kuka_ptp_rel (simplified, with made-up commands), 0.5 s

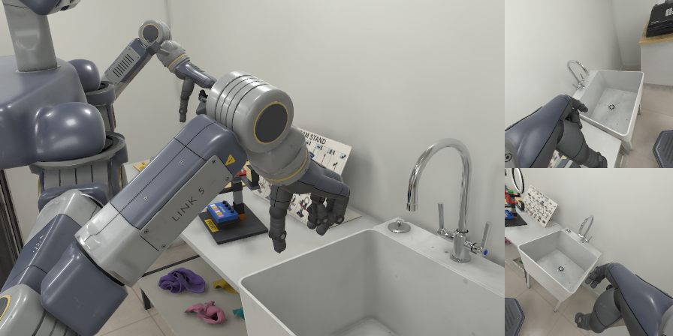R joints 97 87 -55 110 114 -88 -4, 348 -332 495, -8 16 -98, 90 43 0, 55, tips 15 12 124, 23 82 126, 6 82 125, -10 40 66, -22 39 59. L joints 92 80 -49 110 108 -96 0, 348 328 495, -8 -16 -98, -91 42 0, 62, tips 15 5 124, 15 -99 126, 6 -44 74, -10 -40 66, -21 -40 59. Torso joints 743. Base. Camera 138 -915 828, 24 90 -36, 96 -28 -8

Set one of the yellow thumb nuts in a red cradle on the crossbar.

L: PTP_REL {A1 -0.03, A2 0.06, A3 0.04, A4 -0.04, A5 0.03, A6 -0.03, A7 0.03}
L: GRIP(61.2)
SET_base({forward -0.1, left 35.8, turn_left 0.42})
